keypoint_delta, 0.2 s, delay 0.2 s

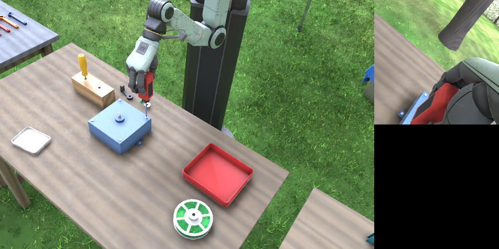R -91 781 886, 1 100 -3, -53 -2 -85, 35, tips 19 28 148, 31 83 150, 9 83 149, -14 52 68. Camera 1021, 6 74 67, 100 -7 0

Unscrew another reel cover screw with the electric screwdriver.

R500507500493500488508501513t505543484i497478493m498479492r500500500
